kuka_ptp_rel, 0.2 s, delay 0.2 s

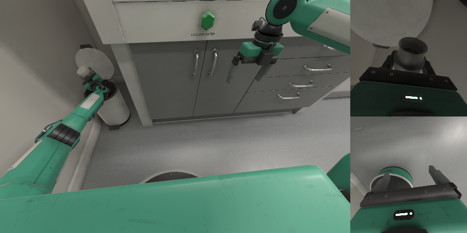R joints 115 62 -94 114 108 -101 54, 489 -312 679, 0 0 -100, 0 -100 0, 110. L joints 56 27 -51 39 -64 -48 143, 903 522 496, 78 58 23, -47 79 -40, 65. Torso joints 164. Camera 128 -8 947, 60 -6 -80, -10 -100 0

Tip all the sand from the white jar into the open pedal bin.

R: PTP_REL {A1 -0.08, A2 0.04, A3 -0.05, A4 0.06, A5 -0.08, A6 0.10, A7 0.00}
L: PTP_REL {A1 0.83, A2 1.08, A3 -3.89, A4 0.34, A5 0.78, A6 0.79, A7 -5.35}
L: GRIP(55.9)
SET_torso({t1 1.0})
